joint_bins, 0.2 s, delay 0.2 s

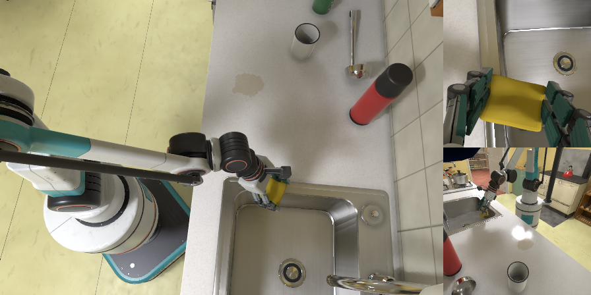R joints 33 7 138 -16 62 -146, 436 -339 966, 25 -46 -85, -89 -45 -2, 71. Torso joints 47. Camera 207 -381 1897, 20 25 -95, 77 -64 0

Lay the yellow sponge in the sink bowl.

142 146 137 128 130 128 151 128
